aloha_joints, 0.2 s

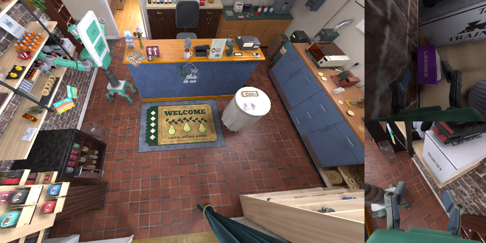R joints 145 75 75 132 126 60 1, 355 -233 704, 37 65 -67, 87 -50 -1, 81. L joints 119 23 68 62 136 57 -46, 699 116 667, 35 -56 -75, -93 -30 -21, 69. Torso joints 228. Base. Camera -1424 1631 1932, 1 -43 -90, -100 -9 3
[2.080, 0.404, 1.193, 1.076, 2.365, 0.995, -0.811, 0.60, 2.535, 1.307, 1.302, 2.298, 2.201, 1.055, 0.019, 0.70, 0.228, 0.000, 0.000, 0.000]

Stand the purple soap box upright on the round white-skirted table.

[2.051, 0.354, 1.181, 0.990, 2.392, 1.087, -0.786, 0.60, 2.536, 1.306, 1.302, 2.299, 2.202, 1.055, 0.020, 0.70, 0.228, 0.000, 0.000, 0.000]
